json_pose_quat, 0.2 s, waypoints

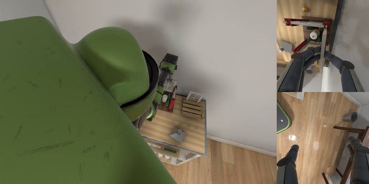R 340 -316 110, 40 -15 -90, 85 -31 43, 126, tips 0 -75 146, 12 74 147, -12 74 147. L 533 581 247, 6 -14 -99, 62 78 -7, 3, tips 0 9 145, 12 -11 146, -12 -11 146. Base. Head 68 55. Camera 61 69 998, 22 54 -82, 93 -38 0
{"right": {"position": [0.340, -0.316, 0.110], "rotation": [0.179, 0.800, 0.559, 0.125], "gripper": 0.126, "thumb": [0.000, -0.075, 0.146], "index": [0.012, 0.074, 0.147], "middle": [-0.012, 0.074, 0.147]}, "left": {"position": [0.533, 0.581, 0.247], "rotation": [0.054, 0.327, 0.942, -0.057], "gripper": 0.003, "thumb": [0.000, 0.009, 0.145], "index": [0.012, -0.011, 0.146], "middle": [-0.012, -0.011, 0.146]}, "base": [0.000, 0.000, 0.000], "head": [1.181, 0.952]}

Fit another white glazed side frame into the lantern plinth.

{"right": {"position": [0.339, -0.316, 0.111]}, "left": {"position": [0.533, 0.581, 0.203], "rotation": [0.054, 0.327, 0.942, -0.055], "gripper": 0.000, "thumb": [0.000, 0.001, 0.142], "index": [0.012, -0.003, 0.143], "middle": [-0.012, -0.003, 0.143]}}
